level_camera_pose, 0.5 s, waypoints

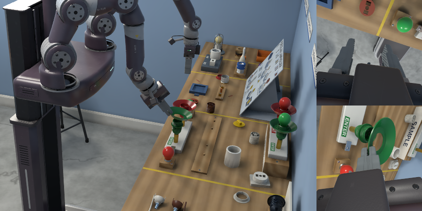R 83 816 1481, 57 80 19, 75 -60 27, 2. L 183 803 1877, 0 100 0, -11 0 -99, 54. Base. Camera 1792, 3 47 88, 100 -5 0
R521704620557580519575440527002 L546701719500600500489500401054 B500500500

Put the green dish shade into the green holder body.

R520705623556580521575440528000
